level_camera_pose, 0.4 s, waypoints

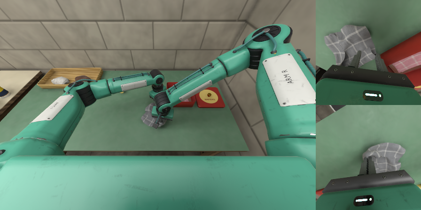R 27 577 295, 1 100 7, -98 0 21, 3. L 11 596 445, 9 99 -11, 76 1 65, 44. Base. Head 0 54. Camera 664, 0 82 58, 100 0 0
R507644324501600507402500521003 L503649361509599489576501565044 B500500500 E500500

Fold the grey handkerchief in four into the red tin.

R507644324501600507402500521005 L504651360508599490575500566041
